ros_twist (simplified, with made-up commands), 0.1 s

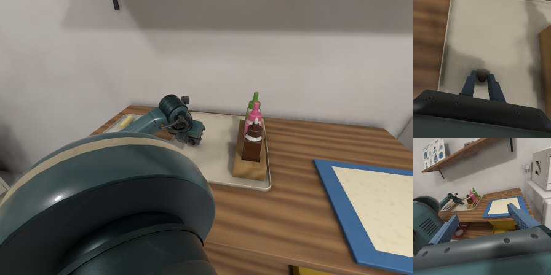R 337 -280 266, 36 93 -7, 93 -37 -7, 110. L 294 590 21, 41 36 -84, 66 -75 0, 26. Base. Head 61 34. Camera 72 78 404, 40 73 -56, 88 -48 0

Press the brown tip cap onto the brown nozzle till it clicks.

right_twist: {linear: {x: 0.000, y: 0.000, z: 0.000}, angular: {x: 0.00, y: 0.00, z: 0.00}}
right_gripper: {position: 0.110}
left_twist: {linear: {x: 0.000, y: 0.000, z: 0.000}, angular: {x: 0.00, y: 0.00, z: 0.00}}
left_gripper: {position: 0.026}
cmd_vel: {linear: {x: 0.000, y: 0.000}, angular: {z: 0.00}}
head: {pan: 0.00, tilt: 0.00}
